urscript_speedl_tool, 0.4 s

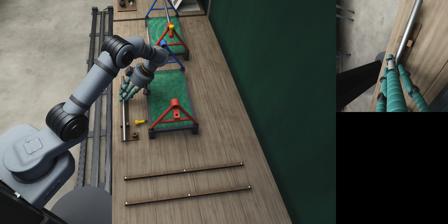R -211 900 753, -59 80 -8, 28 30 91, 34. Base. Camera 944, 1 81 59, 100 -1 0

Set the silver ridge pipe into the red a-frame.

speedl(in_tool([-0.003, 0.001, 0.017, -0.01, 0.00, 0.00]), a=5)
rq_move(186)
set_base([0.000, 0.000, 0.000])
